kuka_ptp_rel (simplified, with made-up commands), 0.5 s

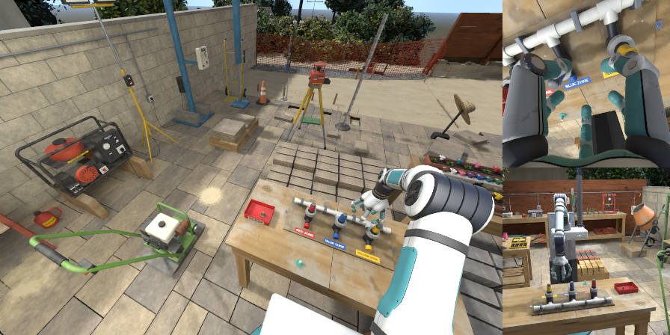R joints 9 53 78 0 49 156, 694 -98 198, 0 -1 -100, -96 -27 0, 73, tips 0 -45 147, 42 -14 147, 26 36 147, -26 36 147, -42 -14 147. Torso joints 893. Base. Camera 20 218 982, 67 28 -69, 39 -92 0

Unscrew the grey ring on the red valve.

PTP_REL {A1 -10.67, A2 -1.18, A3 1.04, A4 0.34, A5 0.53, A6 7.22}
GRIP(73.7)
